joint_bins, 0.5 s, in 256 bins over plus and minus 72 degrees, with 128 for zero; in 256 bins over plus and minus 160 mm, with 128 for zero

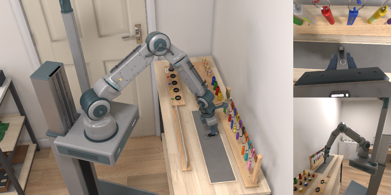R joints -48 53 -25 104 56 23 133, 544 268 49, 18 11 -98, 50 -87 -1, 29. Torso joints 592. Base. Camera 685 -926 1218, -30 73 -62, 94 32 -7

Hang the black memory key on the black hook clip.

131 132 132 126 131 125 124 67 128 128 128 128
